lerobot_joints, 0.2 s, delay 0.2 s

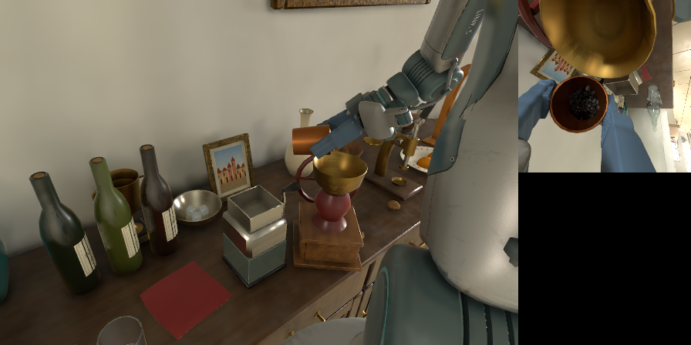R joints 12 27 115 52 63 -137, 506 79 309, 0 72 -69, -100 0 0, 72. Torso joints 361. Camera -95 128 616, 84 11 -53, 14 -99 2
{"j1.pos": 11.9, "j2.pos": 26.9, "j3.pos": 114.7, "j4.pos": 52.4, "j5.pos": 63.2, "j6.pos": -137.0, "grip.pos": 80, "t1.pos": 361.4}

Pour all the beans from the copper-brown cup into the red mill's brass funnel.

{"j1.pos": 17.7, "j2.pos": 33.7, "j3.pos": 113.3, "j4.pos": 60.1, "j5.pos": 74.9, "j6.pos": -147.7, "grip.pos": 70, "t1.pos": 361.4}
